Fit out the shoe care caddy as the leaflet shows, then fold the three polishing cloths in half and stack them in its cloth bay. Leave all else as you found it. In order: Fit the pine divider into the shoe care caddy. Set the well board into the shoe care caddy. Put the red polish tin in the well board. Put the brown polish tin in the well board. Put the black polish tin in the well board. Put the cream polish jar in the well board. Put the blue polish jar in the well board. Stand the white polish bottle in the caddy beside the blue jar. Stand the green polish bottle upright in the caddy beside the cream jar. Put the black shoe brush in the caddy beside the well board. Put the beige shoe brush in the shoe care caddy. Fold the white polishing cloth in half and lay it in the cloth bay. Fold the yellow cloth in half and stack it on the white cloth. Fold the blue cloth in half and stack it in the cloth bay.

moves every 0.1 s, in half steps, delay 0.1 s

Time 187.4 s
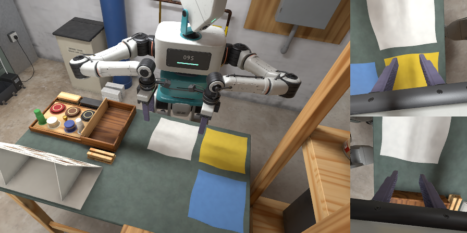C547 R486699431502600500473501404054e413647450 L545698415497600501527500596054e622635422

R531562492 L482566504
R524554493 L486558504
R518542496 L490544503
R511528498 L495530502500500500500
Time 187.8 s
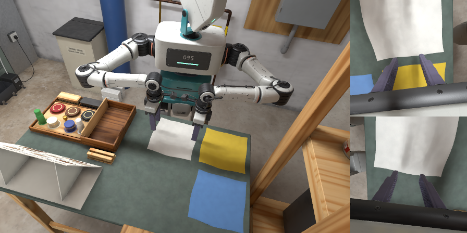C547 R493712430503600500473501404054e418655446 L540712416497600501527500596054e617643420

R507514498 L497514501
hold
L500500500
hold
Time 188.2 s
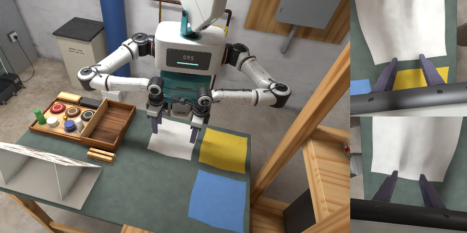C547 R494716429503600500473500404054e419657445 L539716416497600501527500596054e617645419

hold
R500504500 L500506500
R498510499 L500512500
R498518499 L500518500
R499522502 L500522500
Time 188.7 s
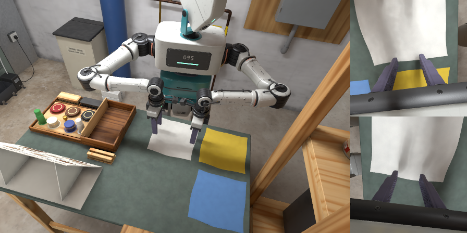C547 R494718429503600499473500404054e419657445 L539718416497600501527500596054e617646419

R500524500 L500524500
R500524500 L500524500
R498522499 L500522500
R500518500 L500518500
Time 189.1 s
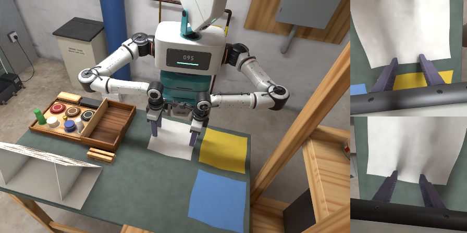C547 R494722429503600500473500404054e419660446 L539722416497600501527500596054e616648419

R500512500 L500514500
R500508500 L500510500
hold
hold
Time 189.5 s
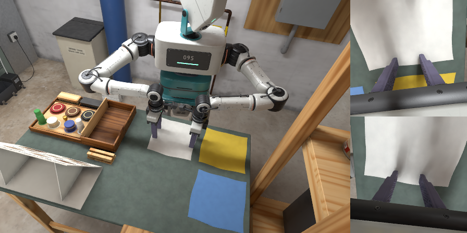C547 R494726429503600500473500404054e419661447 L539726416497600501527500596054e616650419

hold
R500502500 L500504500
R500504500
L500504500
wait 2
R500502500500500500497 L500504500500500500497
R500502500500500500508 L500504500500500500496
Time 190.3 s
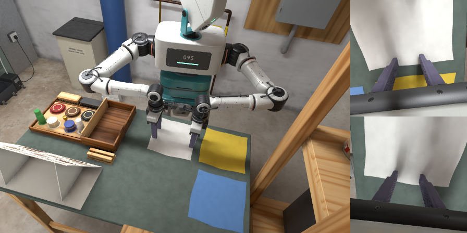C547 R494726429503600499473500404054e419661447 L539726416497600501527500596054e616650419

L500504500500500500508
R500502500501500498497
L500504500500500500497
hold
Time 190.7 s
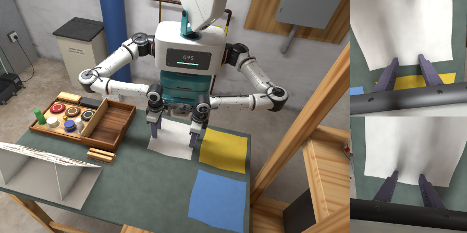C547 R494726429504600499473500404052e419661447 L539726416497600501527500596052e616650419

R500502500500500500508
R500502500500500500508
R499502502500500500497 L500504500502500501497
hold
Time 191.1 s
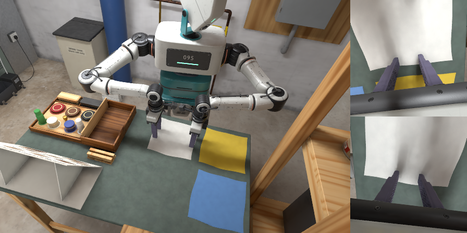C547 R494726429504600499473500404049e418662447 L539726416497600501527500596046e616650419

R500502500502500501497 L500504500500500500497
hold
R500502500500500500497 L499504502500500500497
hold
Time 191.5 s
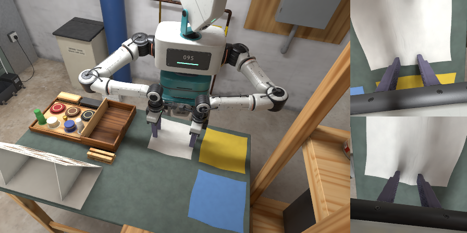C547 R494726429503600500473500404041e419661447 L539726416497600501527500596041e616650419

R500502500500500500497 L500504500500500500497
hold
R500502500500500500497 L500504500502500501497
hold
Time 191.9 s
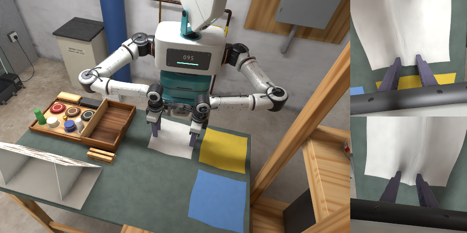C547 R494726429503600499473500404038e419661447 L539726416497600501527500596038e616650419

R500502500500500500497 L501504503500500500497
hold
R500502500500500500497 L501504503500500500497
hold
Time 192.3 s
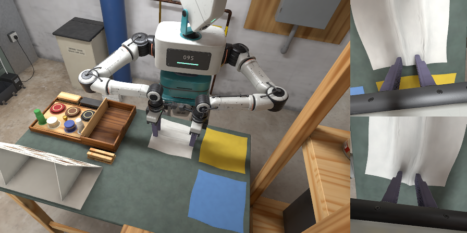C547 R494726429503600499473500404030e419661447 L539726416497600500527501596030e616650419

R500502500500500500497 L502504501502500501497
hold
R500502500502500501497 L502504501501500498497
hold
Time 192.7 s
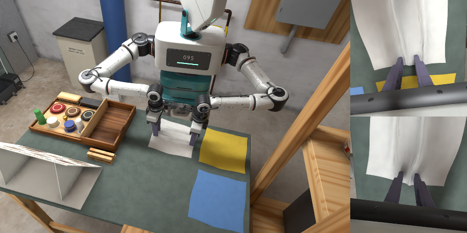C547 R494726429503600499473500404024e419662447 L539726416496600501527500596025e617650419

R500504500500500500497 L502506501501500498497
hold
R499502502500500500497 L502504501500500500497
hold
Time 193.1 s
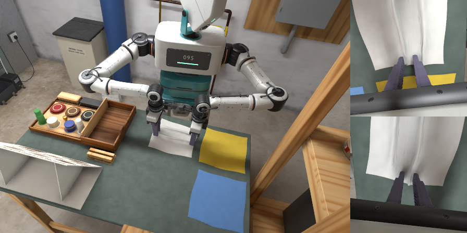C547 R494726429503600499473500404019e419661447 L539726416496600501527500596020e616650419

R501504503502500501497 L502504501503500499497
hold
R499504502502500501497 L502506501500502500497
hold
